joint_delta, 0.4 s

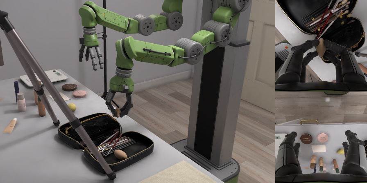R joints 6 0 73 40 118 150 22, 547 -249 906, 0 0 -100, 0 100 0, 126, tips 18 -74 147, 18 74 147, -18 74 147, -18 -74 147. L joints -2 27 31 48 139 121 -65, 665 177 851, 16 -1 -99, 89 -43 15, 9, tips 18 13 145, 18 -12 146, -18 -13 145, -18 13 146. Torso joints 665. Camera 1298 1158 1450, -55 -74 -40, -81 59 2

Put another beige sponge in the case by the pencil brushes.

L576543451490528446624491t500497499i500504499m500505498r500496499
